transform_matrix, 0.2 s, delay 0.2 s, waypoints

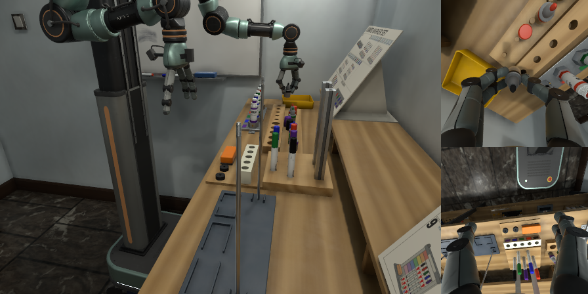R 242 -241 998, 0 0 -100, 0 100 0, 126, tips 0 -75 146, 12 74 147, -12 74 147. L 467 373 901, 0 0 -100, -73 -69 0, 19, tips 0 19 145, 12 -17 147, -12 -18 146. Base. Camera 583 -932 1201, -29 87 -41, 95 31 -2
right matrix: -1.000 0.000 -0.002 0.242 0.000 1.000 -0.001 -0.241 0.002 -0.001 -1.000 0.998; gripper: 0.126; thumb: 0.000 -0.075 0.146; index: 0.012 0.074 0.147; middle: -0.012 0.074 0.147
left matrix: 0.688 -0.726 0.005 0.467 -0.726 -0.688 -0.001 0.373 0.004 -0.003 -1.000 0.901; gripper: 0.019; thumb: 0.000 0.019 0.145; index: 0.012 -0.017 0.147; middle: -0.012 -0.018 0.146
base: 0.000 0.000 0.000

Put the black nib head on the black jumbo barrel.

right matrix: -1.000 0.000 -0.001 0.243 0.000 1.000 -0.001 -0.241 0.001 -0.001 -1.000 0.997
left matrix: 1.000 0.011 -0.002 0.421 0.011 -1.000 -0.002 0.365 -0.002 0.002 -1.000 0.937; gripper: 0.005; thumb: 0.000 0.010 0.143; index: 0.012 -0.010 0.144; middle: -0.012 -0.011 0.144
